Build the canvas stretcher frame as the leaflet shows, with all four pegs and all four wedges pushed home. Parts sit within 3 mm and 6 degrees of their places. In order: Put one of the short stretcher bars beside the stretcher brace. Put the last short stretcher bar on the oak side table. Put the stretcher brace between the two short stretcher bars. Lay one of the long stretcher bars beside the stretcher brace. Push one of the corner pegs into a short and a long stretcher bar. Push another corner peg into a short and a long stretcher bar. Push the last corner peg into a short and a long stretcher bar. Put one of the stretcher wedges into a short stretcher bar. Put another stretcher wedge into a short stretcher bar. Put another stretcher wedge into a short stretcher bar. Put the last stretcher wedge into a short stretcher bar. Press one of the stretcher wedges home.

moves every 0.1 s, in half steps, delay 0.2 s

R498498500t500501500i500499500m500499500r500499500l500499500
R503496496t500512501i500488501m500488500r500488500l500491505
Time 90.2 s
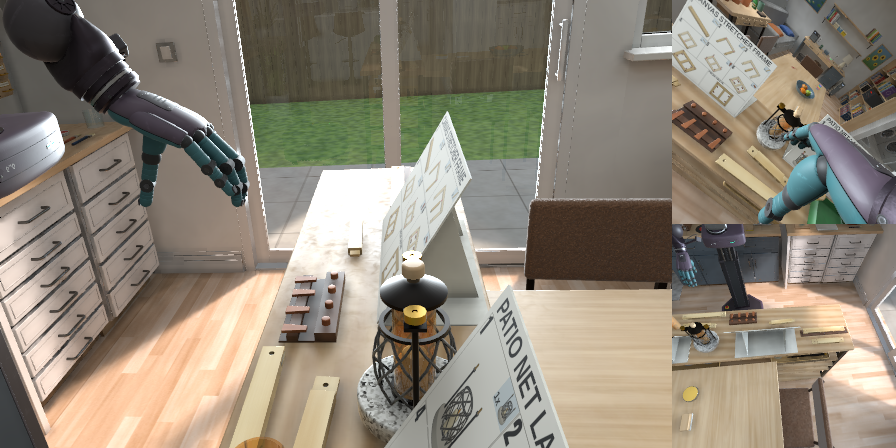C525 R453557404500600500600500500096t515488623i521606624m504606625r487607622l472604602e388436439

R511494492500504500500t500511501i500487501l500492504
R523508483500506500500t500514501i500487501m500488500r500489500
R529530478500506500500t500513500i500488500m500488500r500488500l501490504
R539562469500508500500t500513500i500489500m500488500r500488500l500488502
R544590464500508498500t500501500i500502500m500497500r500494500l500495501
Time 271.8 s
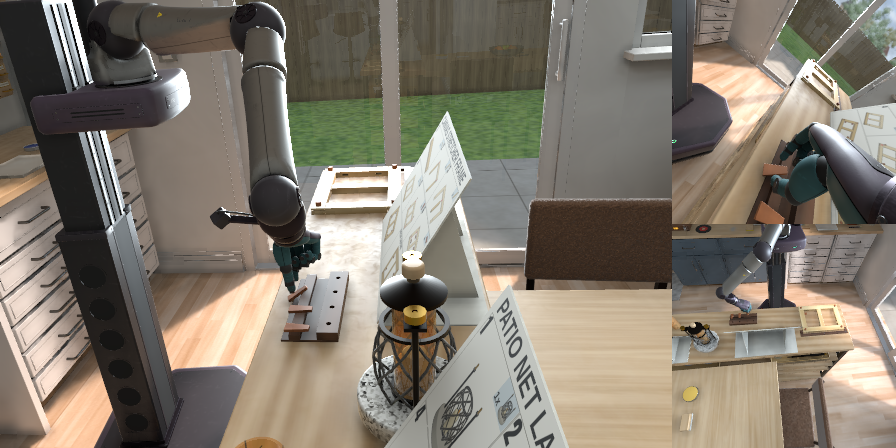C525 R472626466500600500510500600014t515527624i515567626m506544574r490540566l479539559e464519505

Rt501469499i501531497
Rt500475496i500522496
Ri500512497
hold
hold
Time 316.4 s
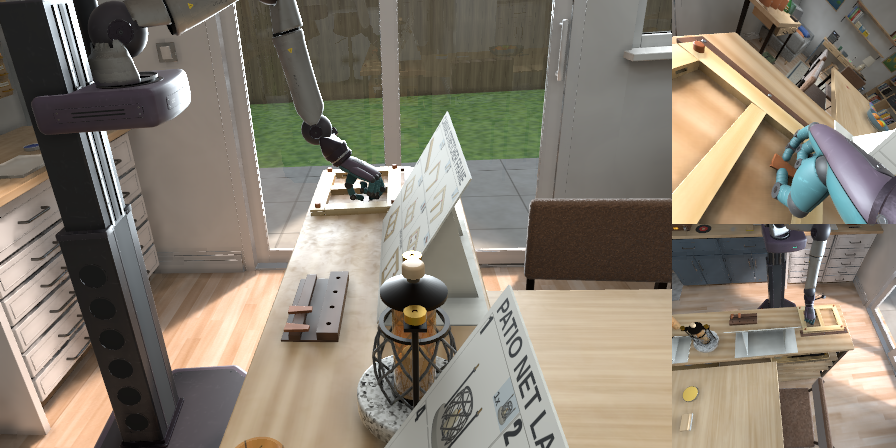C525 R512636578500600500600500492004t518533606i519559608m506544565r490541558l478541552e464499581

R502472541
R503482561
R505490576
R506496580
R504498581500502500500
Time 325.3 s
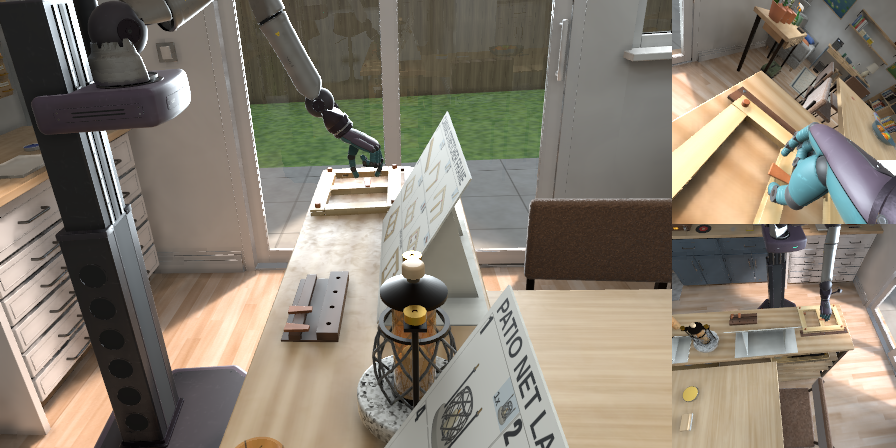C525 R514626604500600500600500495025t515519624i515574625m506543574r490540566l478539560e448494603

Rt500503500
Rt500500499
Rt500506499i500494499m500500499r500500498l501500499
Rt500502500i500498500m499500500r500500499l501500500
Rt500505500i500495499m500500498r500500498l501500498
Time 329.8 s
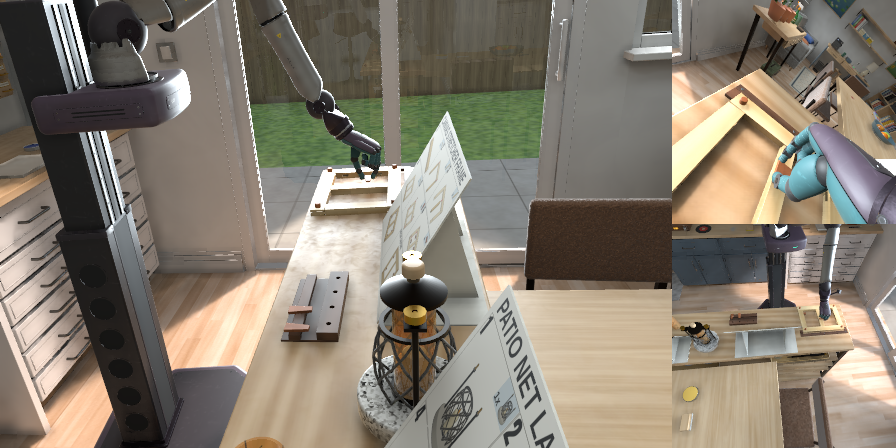C525 R514626602500600500600500495006t515532624i516561625m507544563r490542556l478542551e449495601

R512502403500506500500
R512506415500504498500
R507514438
R503518466
R500518486500502500500
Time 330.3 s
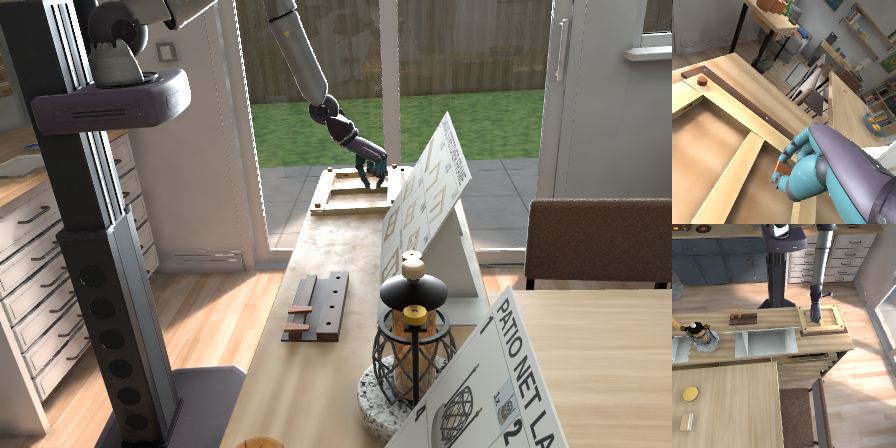C525 R517627584500600499600500491006t515532624i516561625m507545563r489542556l478542551e459492587

hold
hold
hold
hold
hold
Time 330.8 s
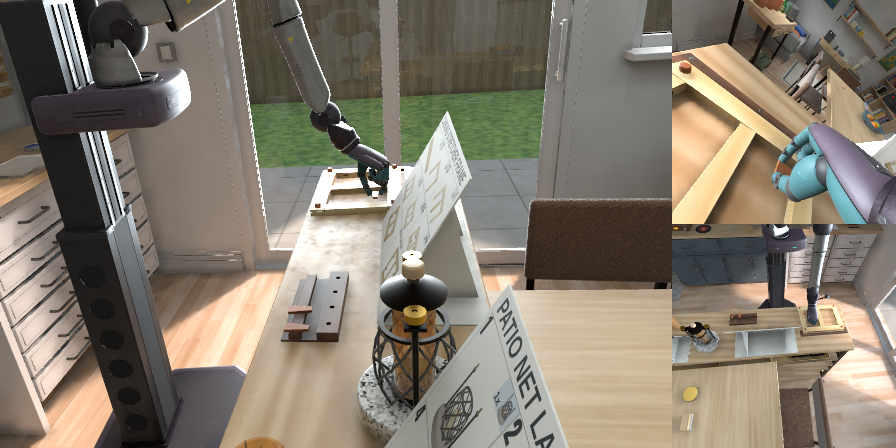C525 R518630580500600499599500490006t515532624i516561625m507545563r489542556l478542551e462494584

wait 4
R494504497500494500500
R492512497498488500500
R493516495498488500500
R495516495
R499512494
R499510496
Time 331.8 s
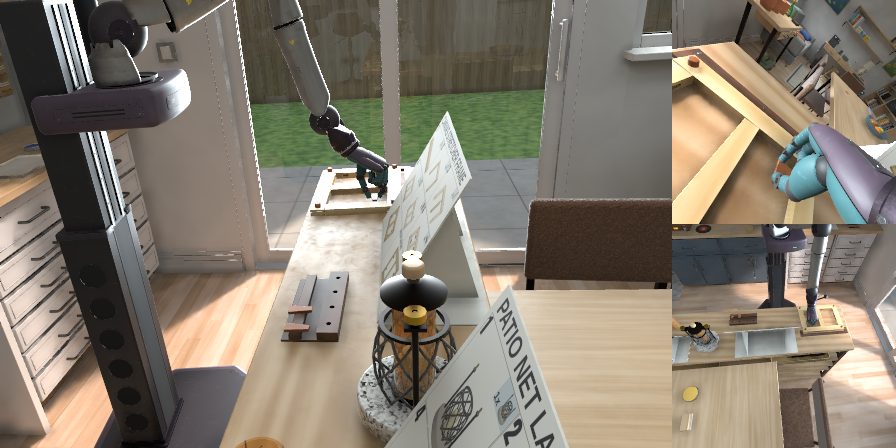C525 R517632579500600498600499495006t515532624i516561625m507545563r489542556l478542551e463496582

R499506496
R497502495
hold
hold
R498498498
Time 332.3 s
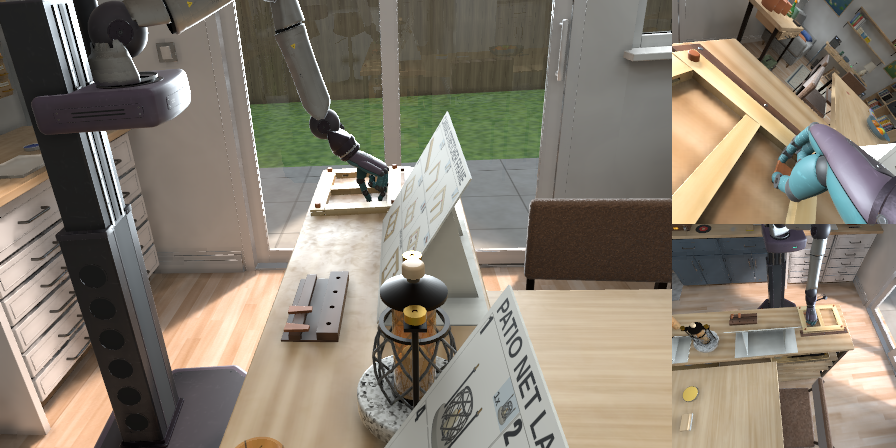C525 R517634579501600498600499495006t515532624i516561625m507545563r489542556l478542551e464497581

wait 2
R500498498502500500500
R501500496
R501500494
R499500492
R499498492
R497498492
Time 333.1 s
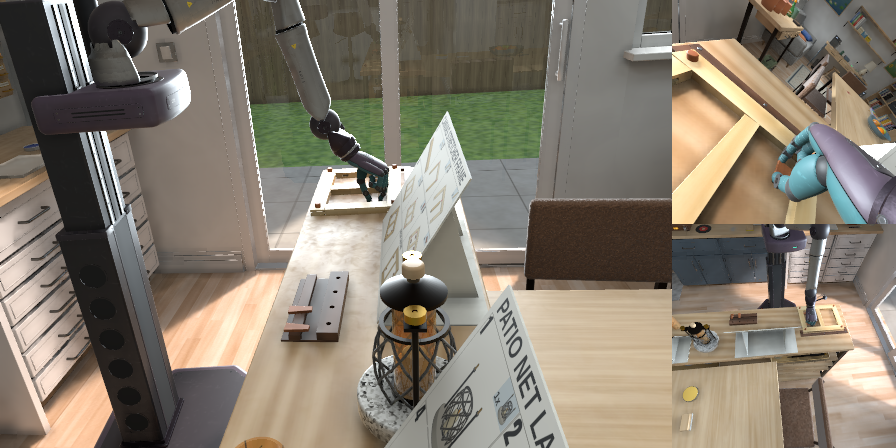C525 R517634578500600499600500495006t515532624i516561625m507545563r489542556l478542551e464497579

hold
R499498496
hold
hold
R499500496500502500500
R497500492500502502500
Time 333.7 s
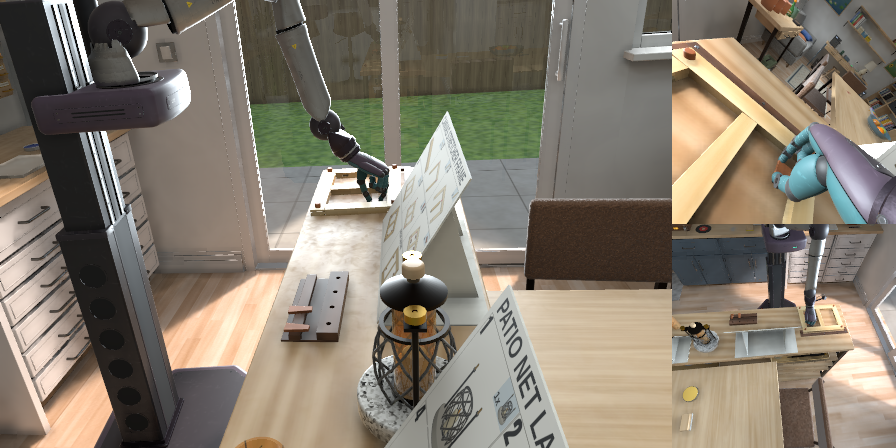C525 R517634577500600499600500495006t515532624i516561625m507545563r489542556l478542551e465497578

R498500488t503513496r500501500
R498498486500502502500
R498498484
R498498484
R499500482
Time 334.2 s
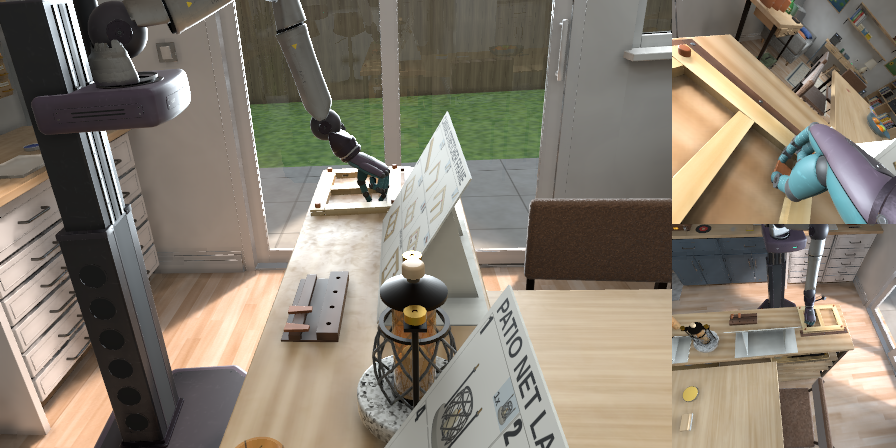C525 R517634576499600499600501494006t517532624i516561625m507545563r490543556l478542551e465497578

R498500484500502500500
R498500486
Rt500513496
hold
hold
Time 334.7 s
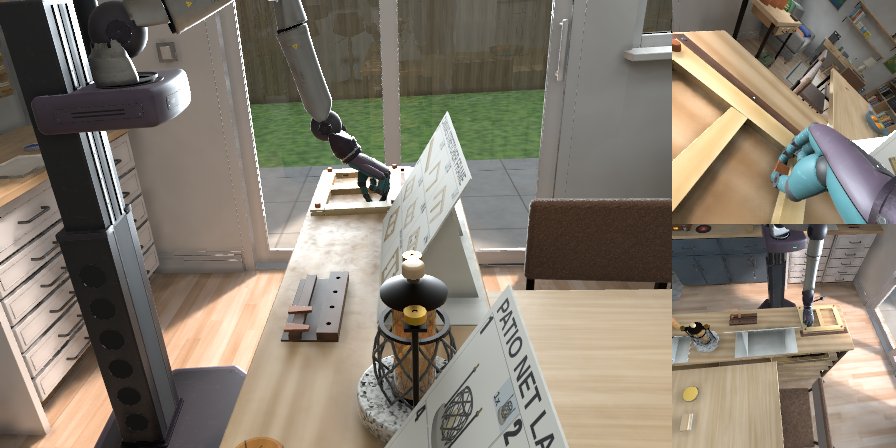C525 R517634573499600499600501493006t517532624i516561625m507545563r490543556l478542551e466497575

hold
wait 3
R496498497t500507498i501494498
Rt501500500i500499500
Rt500498500i500501500
Rt500499500i500501500
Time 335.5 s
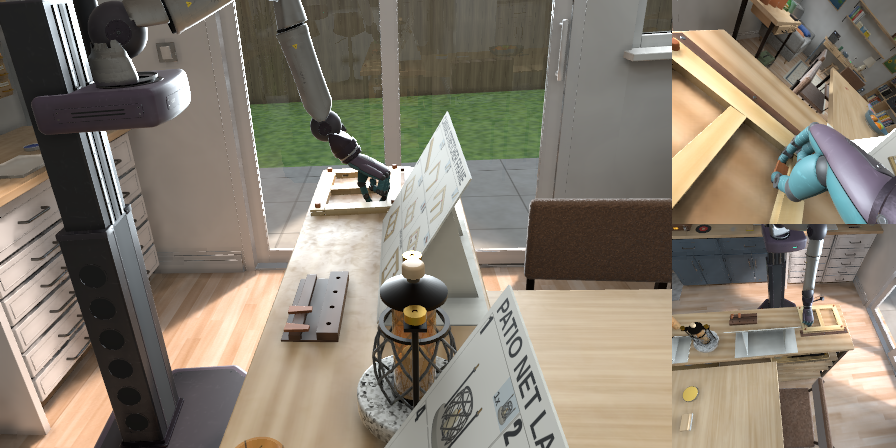C525 R517634572499600498600501493006t516532624i516561625m507545563r490543556l478542551e466497575

hold
R498498500
hold
hold
hold
R498494498
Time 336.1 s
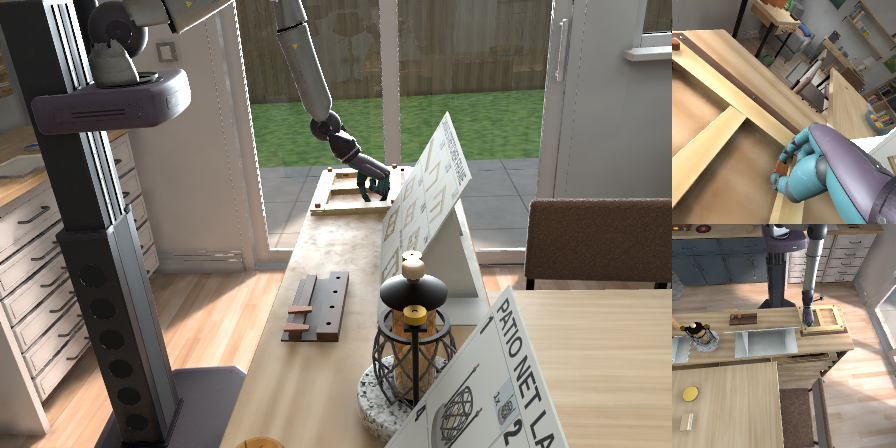C525 R517634573499600498600501493009t516530624i516563625m507545563r490543556l478542551e466497575

R498490498
R498482498
R498476498
R498466498
R498458498t499497500i499503500m500500502r500499502l500499501
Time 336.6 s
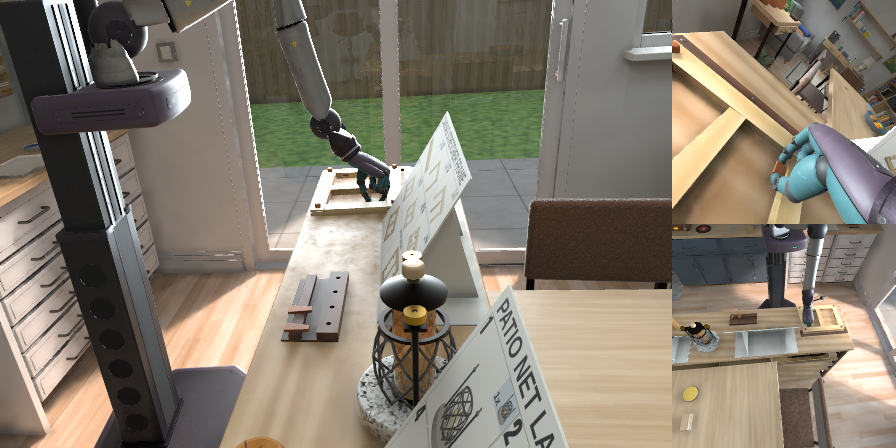C525 R517632572499600498600501493009t516530624i516563625m507545563r490543556l478542551e466496575

R494446489500502500500i499504500m500499507r500498506l501498505
R489438476500508500500m500500506r500499504l500499504
R479438450500520500500m500500503r500497504l501498504
R470444427500530500500m500498504r500498504l501499504
R462458403500538500500m499499504l501499504
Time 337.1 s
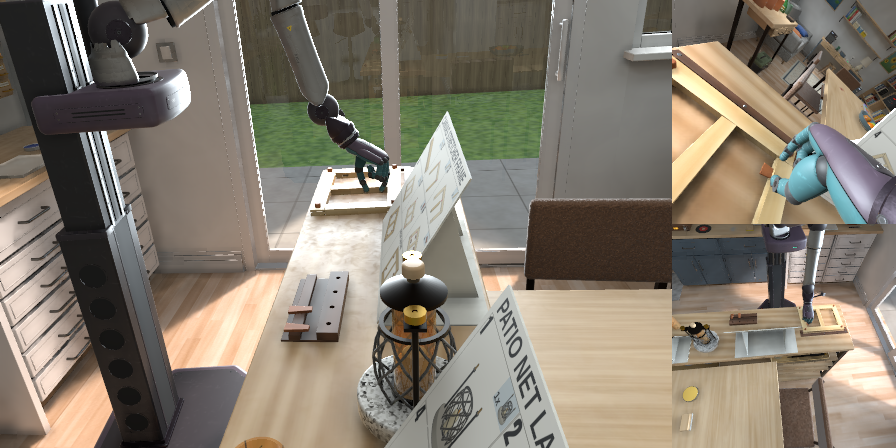C525 R516622570499600498600501491013t516527624i515567625m507544569r490542560l478540555e463487575

R458468389500542500500m499499504
R453480378502546500500r500500502
R452486374500546500500m500501502r500501502
R450492371500546500500
R450496371500546500500
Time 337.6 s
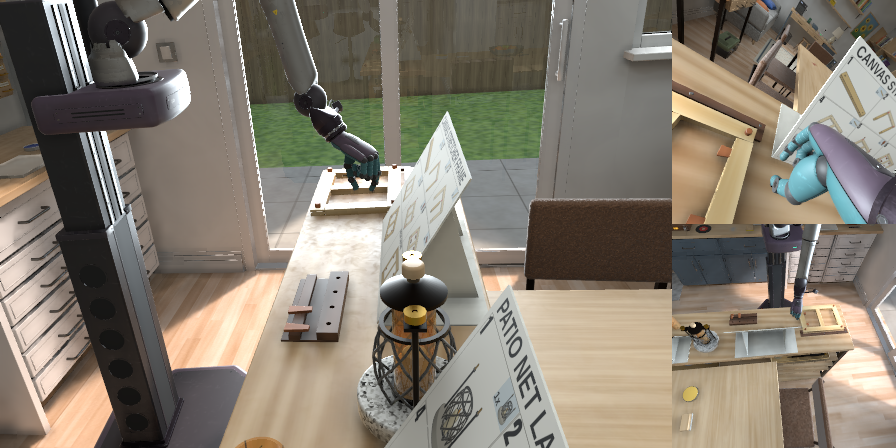C525 R508615550499600499593501463013t516527624i515567625m506542573r490539565l479539559e461478570

R450498369500546500500
R450498369500546500500
R450500369500546500500
R450500369500546500500
R452500372500546500500
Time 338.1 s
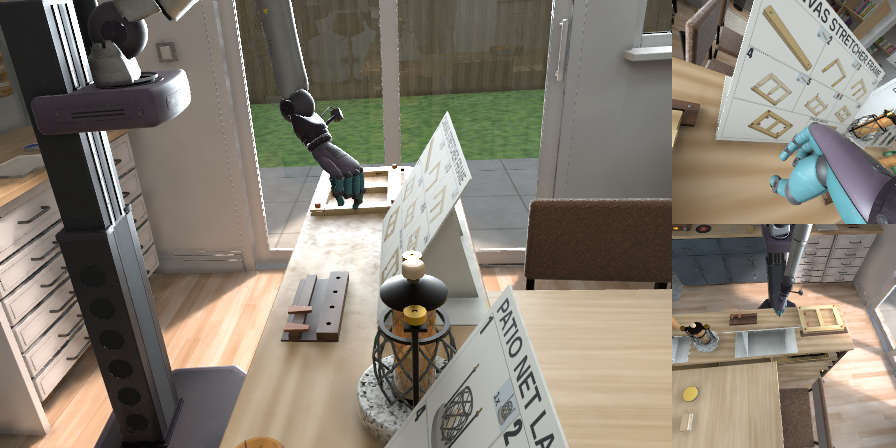C525 R499614523499600500576501435013t516527624i515567625m506543574r490540566l479539559e463477560

R452500372500546500500
R452500372500546500500
R450502371498546500500
R450502371498546500500
R450502371498544500500
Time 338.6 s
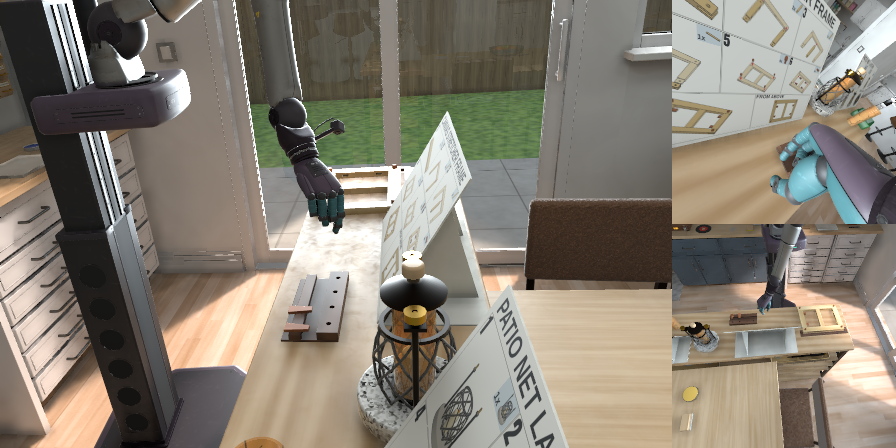C525 R489614497499600501550501414013t516527624i515567625m506543574r490540566l479539559e465479547

R452504374500544498500
R452506376500546498500
R453512380500546500500
R456520386498546500500
R462532401498540500500
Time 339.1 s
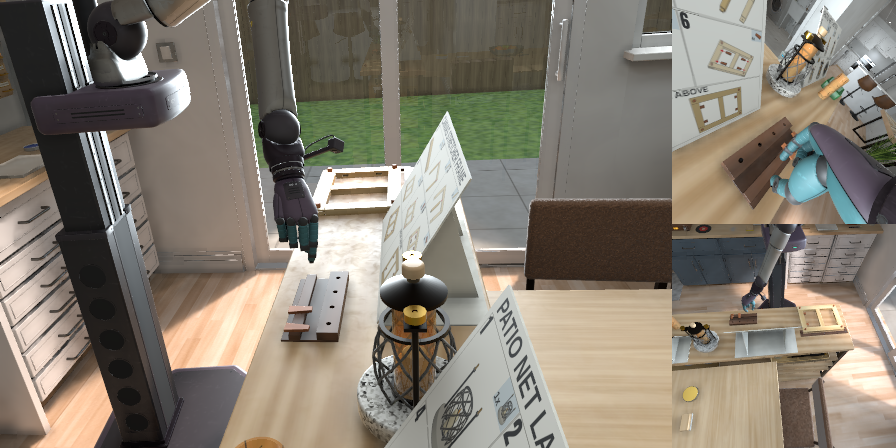C525 R479615470500600501520501402013t516527624i515567625m506543574r490540566l479539559e467484536

R469542421498534500500
R478548446500522500500
R486546470500512500500
R492532487
hold
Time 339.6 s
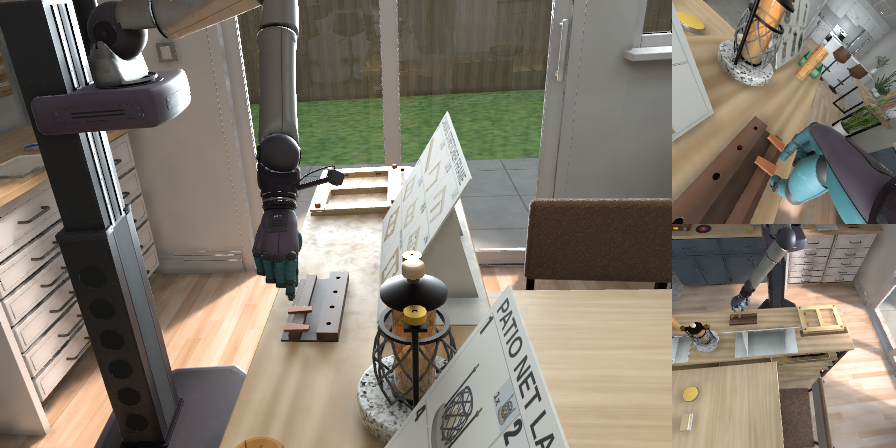C525 R473623453500600501495501400013t516527624i515567625m506543574r490540566l479539559e472500535

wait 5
R498498502
hold
hold
hold
hold
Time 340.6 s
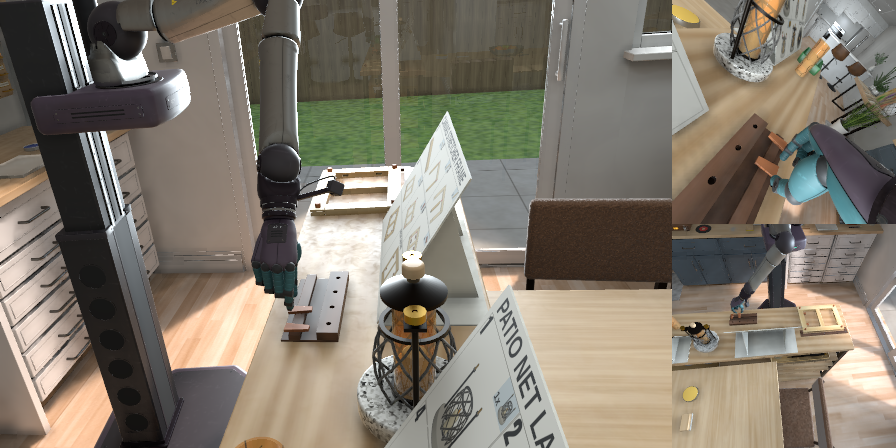C525 R472626452500600500494500400013t516527624i515567625m506543574r490540566l479539559e472505534

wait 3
R496504501498502500500
R494510501
R494516501
R496516499
R496518499
R498516502
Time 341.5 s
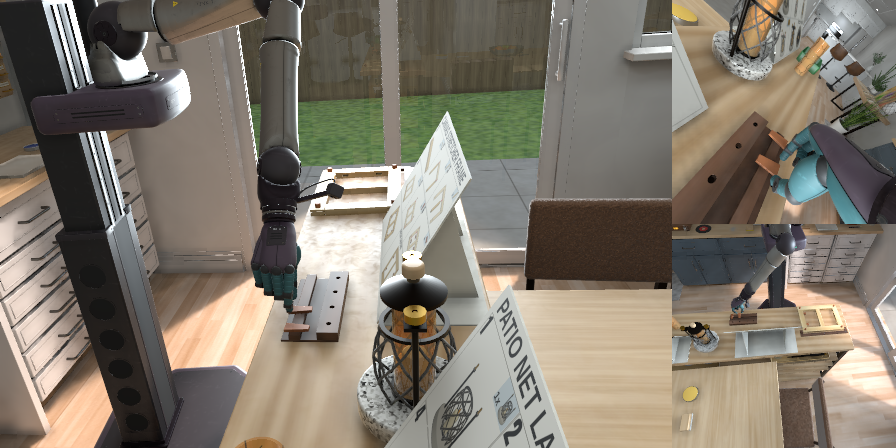C525 R472628452500600500493500400013t516527624i515567625m506543574r490540566l479539559e473507534

R498514502
hold
R498506500
hold
hold
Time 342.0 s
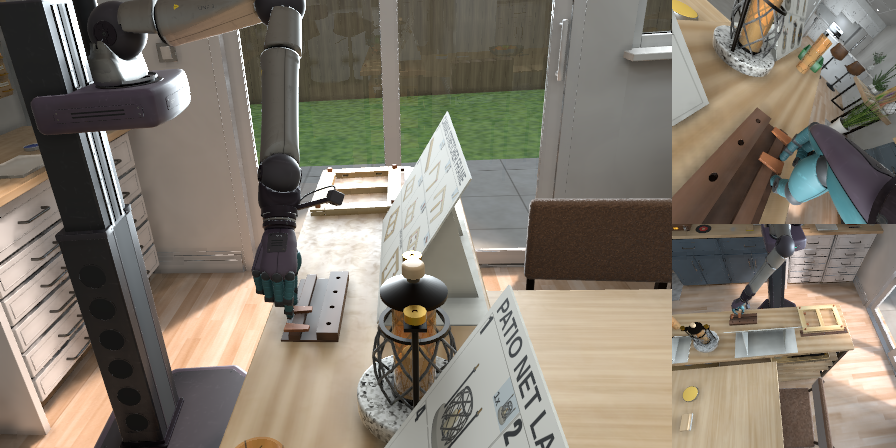C525 R471631452500600500493500400013t516527624i515567625m506543574r490540566l479539559e473510534

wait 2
Rt499505500i500495500
R500498502502500500500
Ri500495500
Rt500504500i501495500
R498498500t501502499i501497499
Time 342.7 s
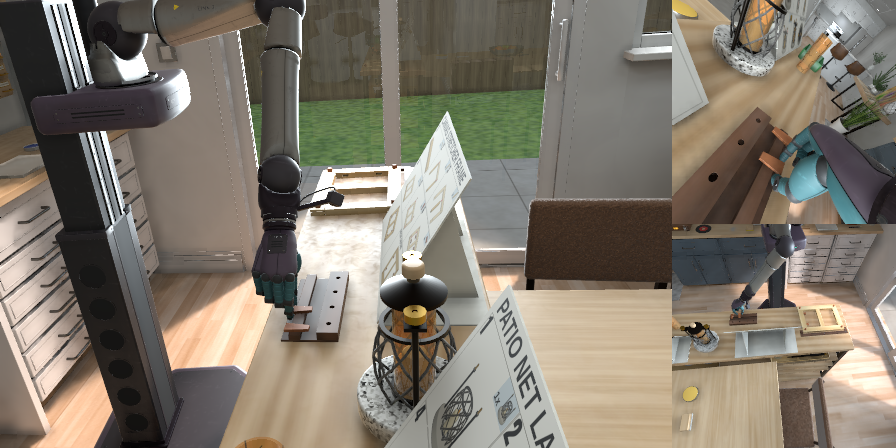C525 R471631452500600500493500400009t515530624i515564626m506543574r490540566l479539559e473510534

Rt501507498i501492498m500500498r500500498l500500499
Rt501512496i501488496m500500497r500500497l501500497
Rt501513496i502488496m500500497
R498496500t500508498i501493498m500500497r500500497l501501497
R498494500t501504499i501496499m500500497r500500497l501500497
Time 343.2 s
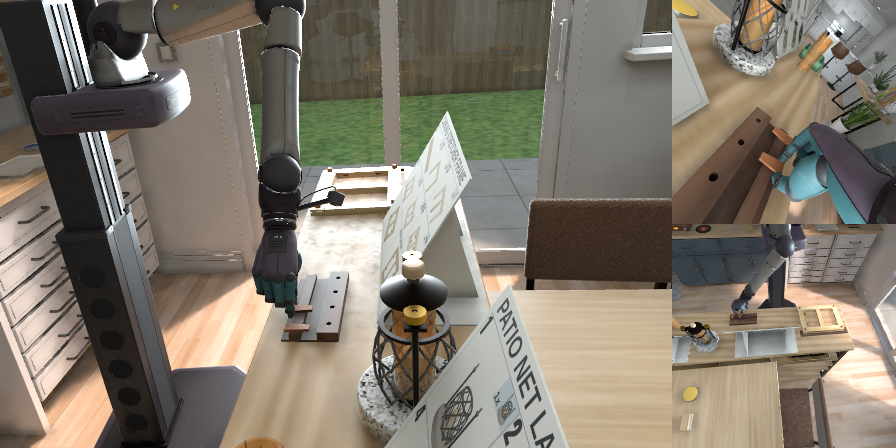C525 R472631452500600500493500400006t515532624i515561625m506544572r490540565l479539558e473510534

R498488500m500500497l500500498
R498480500m500500497r500501497l500501498
R498472500t500505499m500500497
R498466502
R499458508
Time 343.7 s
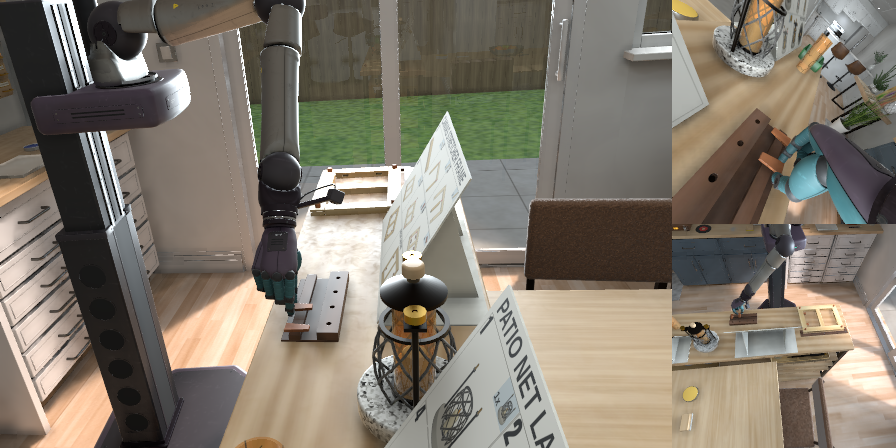C525 R472630452500600500493500400007t515531624i516562626m506544568r490540560l479539554e473509534

R501448520
R505446547500494500500
R510452580500482500500
R514466611500470500500
R519478630498460500500
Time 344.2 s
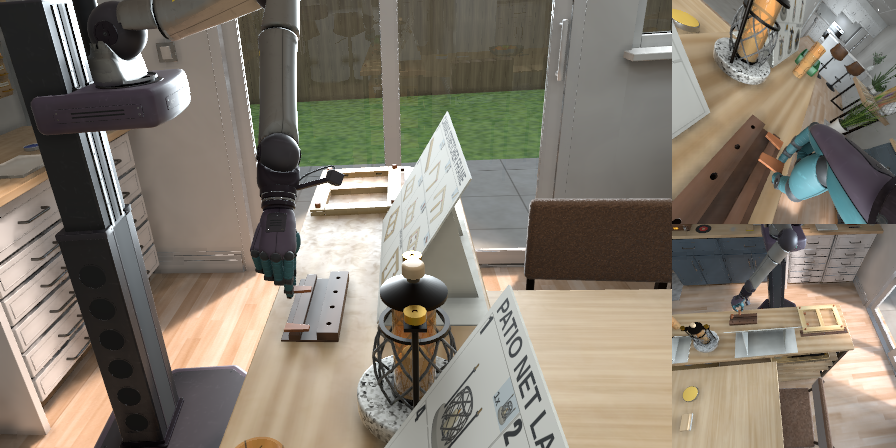C525 R472621455500600500493500400007t515531624i516562626m506544566r490541559l479540553e472501538

R522486641498456500500
R523492645498454498500t501506498i500494498r500501499
R525494645500454498500i500495498
R523496645500454498500
R523496645500454500500t501507498i501494498m500501499l500501499
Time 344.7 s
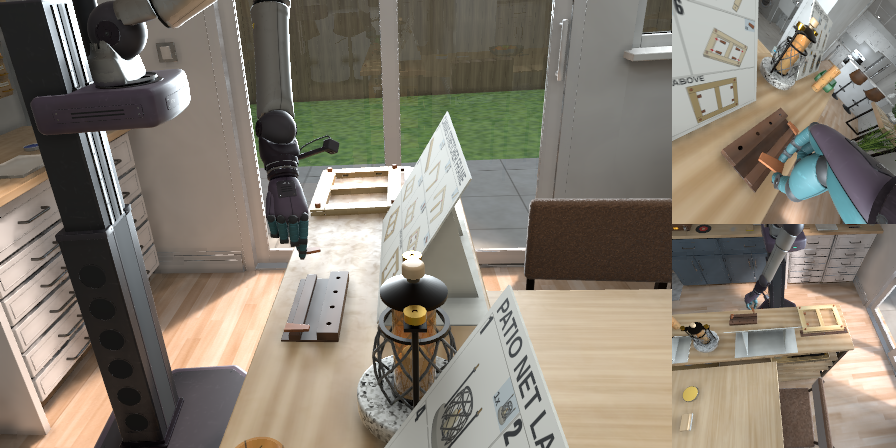C525 R476616481500600499520499402006t515531624i516562625m506544566r490541559l479540553e468485545

R523496645500454500500t501505499i501495499r500501499
R523496645500456500500
R524494643500456498500t500504499
R522494643500456498500m500499501r500500501l500499501
R522494643500456498500
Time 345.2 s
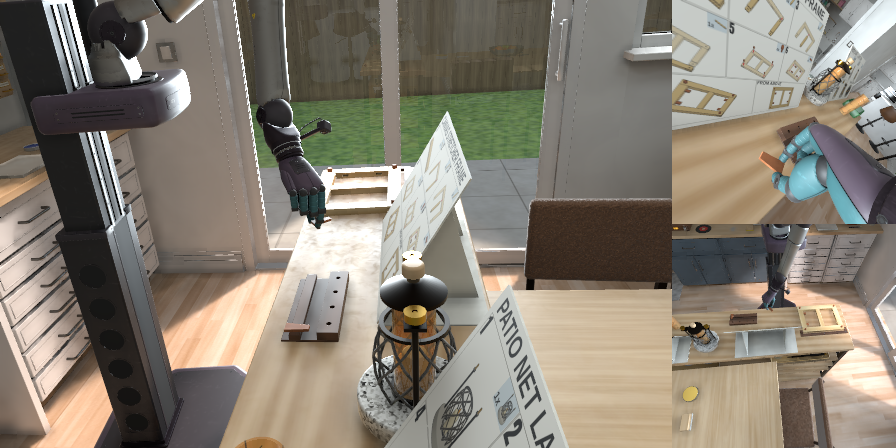C525 R482615511501600498550498414007t516532624i516562625m506545565r490542558l479541552e464480559

R522494643500456500500
R521494645500456500500
R522494643500456498500
R520494642500456498500
R520494642500456498500
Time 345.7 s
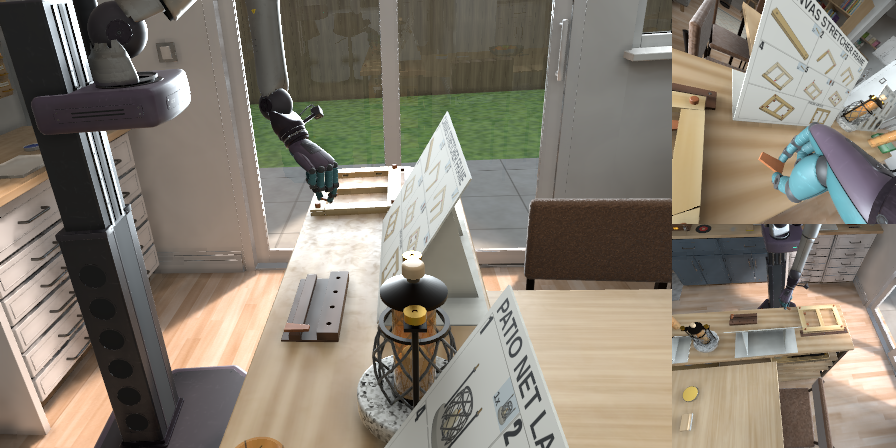C525 R487614541502600498575498434007t515532624i516562625m507544566r490542559l478540553e458477576

R520494642500456498500
R519496644502456498500
R519498644502456498500
R520502642500456500500
R518506642500456500500
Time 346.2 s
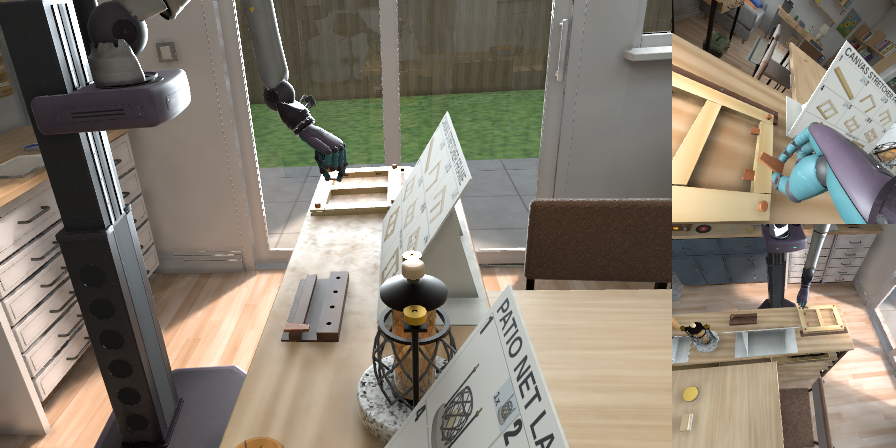C525 R492613571503600499592497461007t515532624i516562625m507544566r490542559l478540553e449476590

R516514642500460498500
R516524640502466498500
R514540627502476498500t501505499
R512556611
R508566582t501507499i501493498m500501499r499500499l500501499
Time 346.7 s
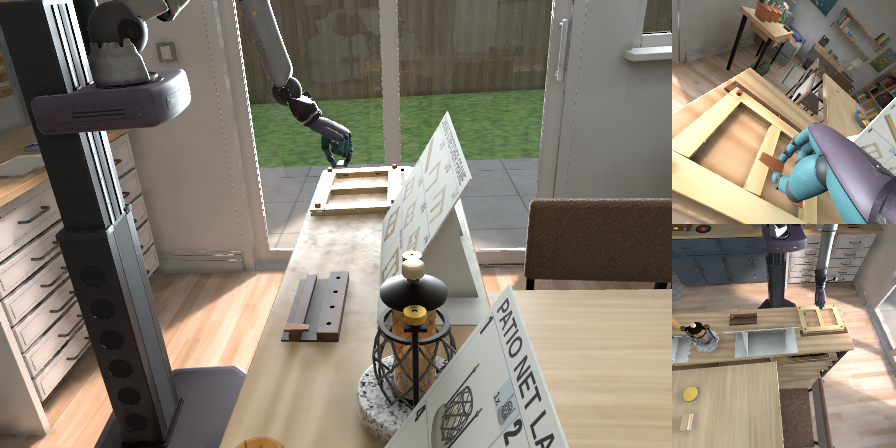C525 R496616601504600500599496490007t515532624i516562625m507544566r490542559l478540553e442480601

R505564549t500505499i500495499
R501548522
R499528506t501506498i501493498
Rt501504499i501495498
Rm500500501l501500501
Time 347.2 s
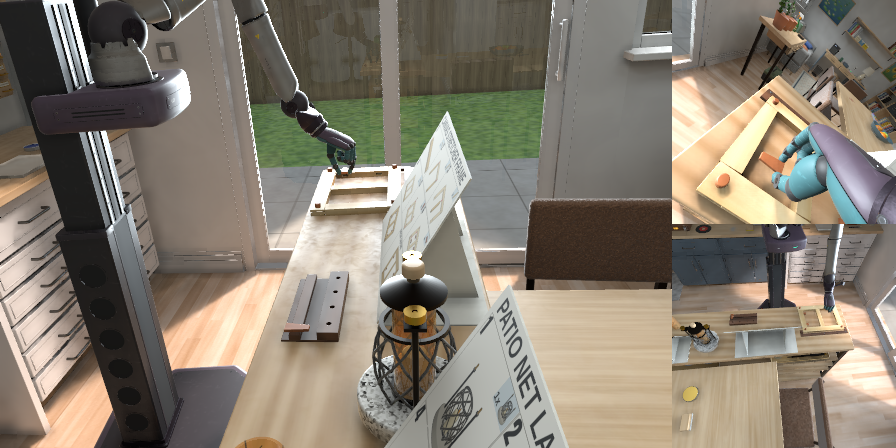C525 R498628618504600500600496495007t515532624i515562626m507545565r490542558l478541552e438494612

Rt500505499
Rr500500501
hold
hold
R497498495
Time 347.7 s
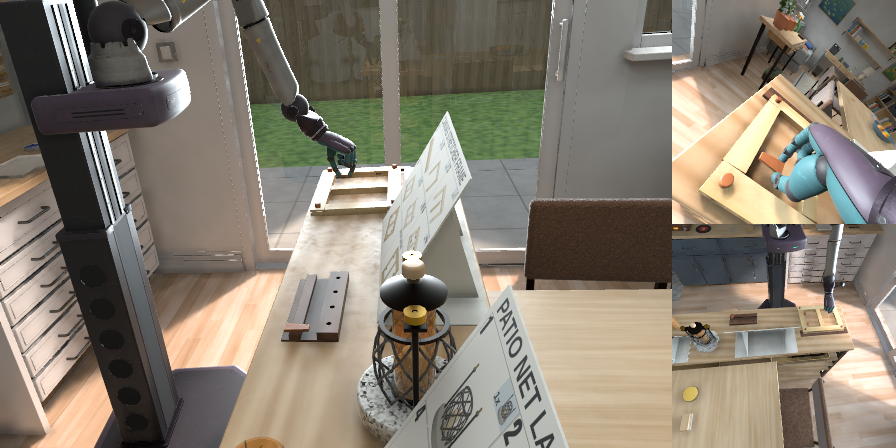C525 R498629618504600501600496495007t516531624i516562625m507545566r489542558l478541553e438496612

hold
hold
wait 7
R500502498500498502500
R502506498499496506500
R502510498499496508500
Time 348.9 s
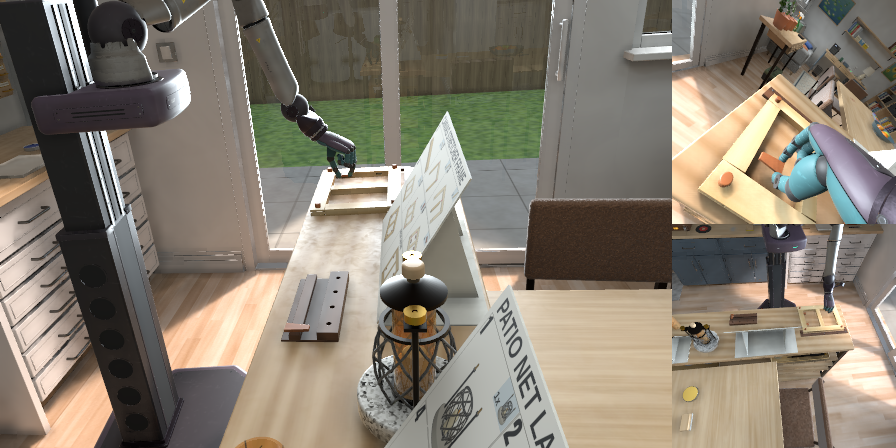C525 R498629618504600501600496495007t515531624i516562625m507545566r490542559l478541553e439496612

R502512498
R500512500
R500512500
R498510502
R498506502
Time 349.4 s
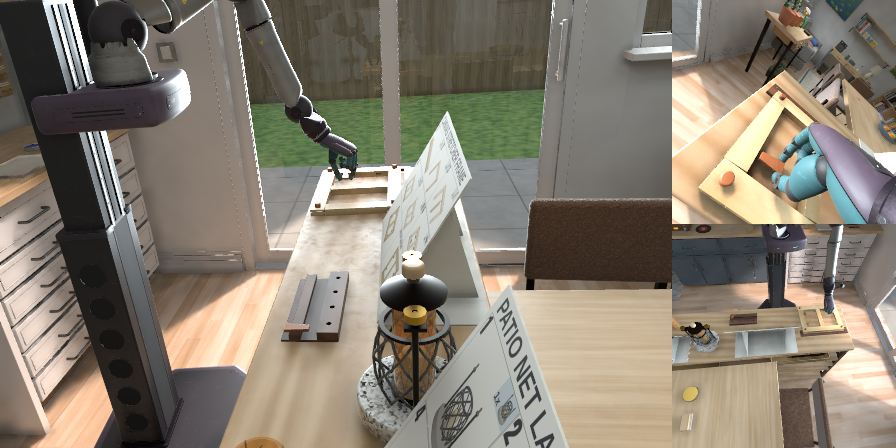C525 R499632618500600500600500497007t515532624i516562625m507545566r490542559l478541553e440497611

R499504504
R499500504
R499500506
R499498508
R496498512
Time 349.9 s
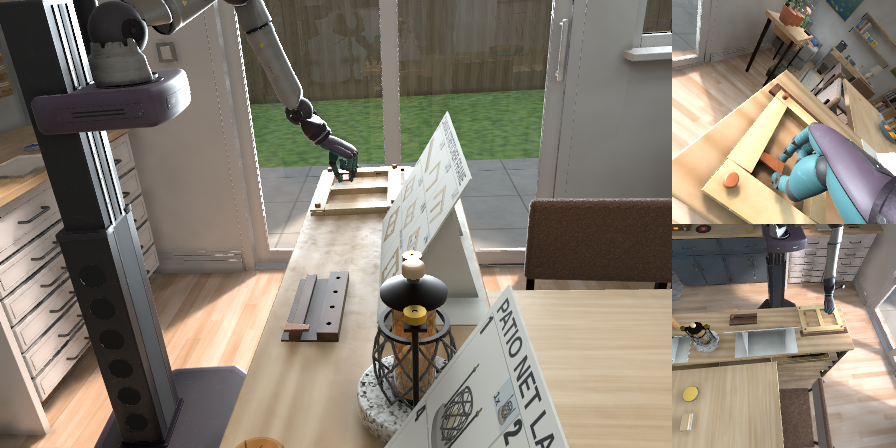C525 R499633619500600500600500497007t515532624i516562625m507545566r490542559l478541553e439499612

R496498512
R496498514
R498498514500502500500
R500498514
R498498512500502498500
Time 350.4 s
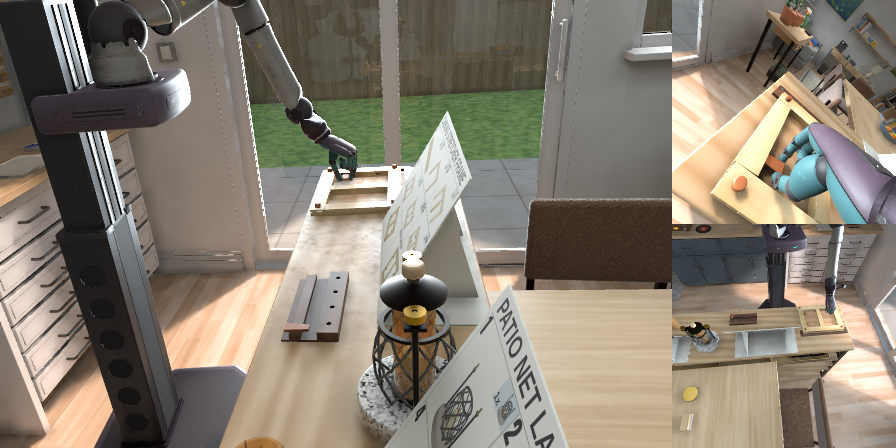C525 R498633622500600500600500497007t515532624i516562625m507545566r490542559l478541553e437500614

R498498512
R499498508
hold
hold
hold
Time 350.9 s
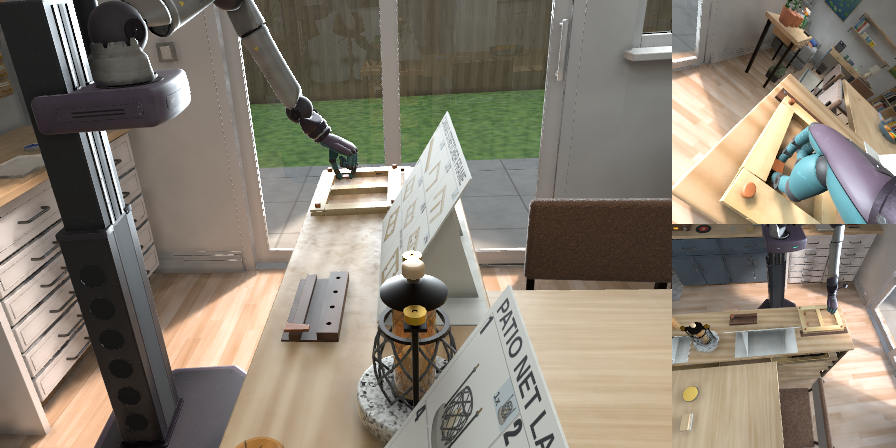C525 R499633625501600500600499496007t515531624i516562625m507545566r490542559l478541553e433502618

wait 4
Rt500503499i500498499
R498496498t501500500i500499500
Rt500499500i500501500
hold
hold
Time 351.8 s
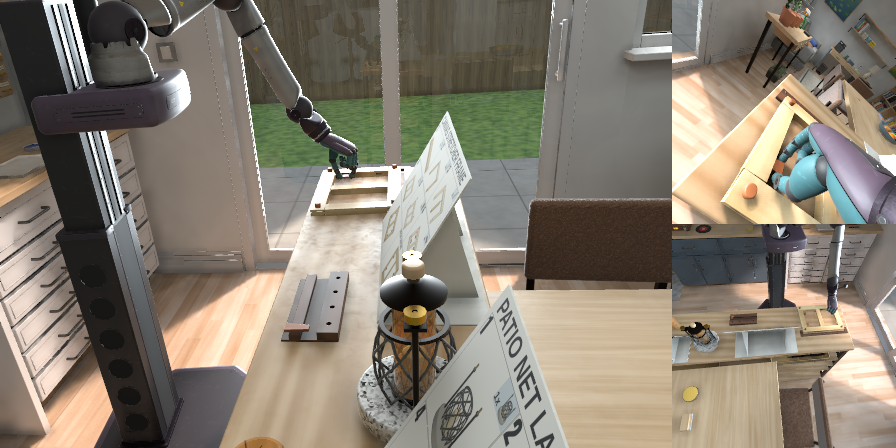C525 R499633625501600500600499496008t515531624i515562625m507545566r490542559l478541553e432502618

Rt500501500
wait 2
R499494496
R499490496i500499500
R498482498t500502500
R498476498
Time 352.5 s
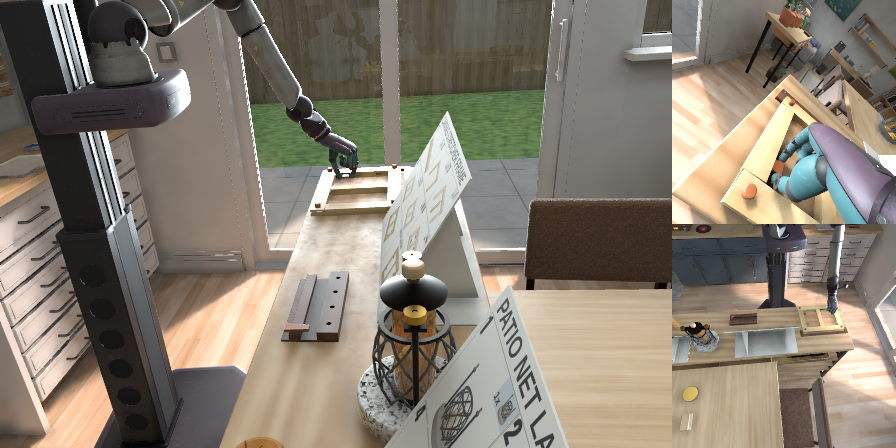C525 R499633625501600500600499496009t515530625i516563625m507545566r490542559l478541553e432502618

R496466497t500500499
R497458493t500497500i500502500m500500502r500498503l500499502
R496448485m500501504r500499504
R494440469i499502500m500499506r500500503l501498503
R487440435500504500500r500501503l501499504
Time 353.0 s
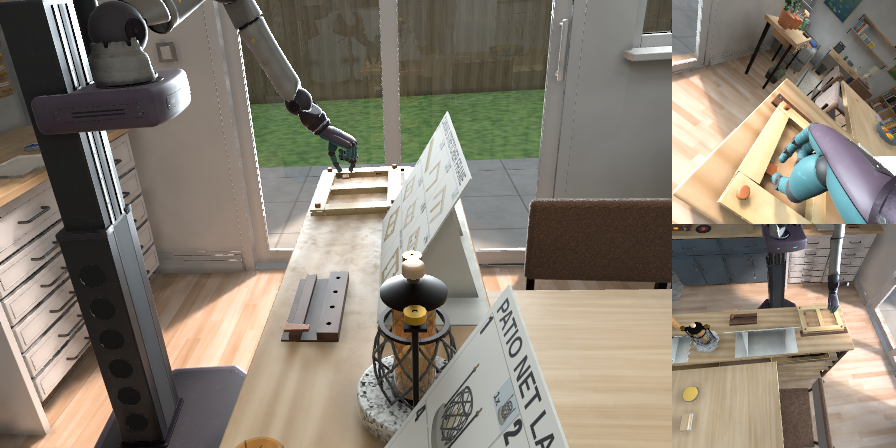C525 R499627625501600500600499496009t515530624i516563625m507545567r490541560l478541554e431498618

R482448404500510500500m500499504r500500502l501499503
R477460381500522502500r500500502l500500502
R477472369500532502500r500499501l500500501
R476482363500540500500r500499501l500500501
R476488359500542500500m499500501
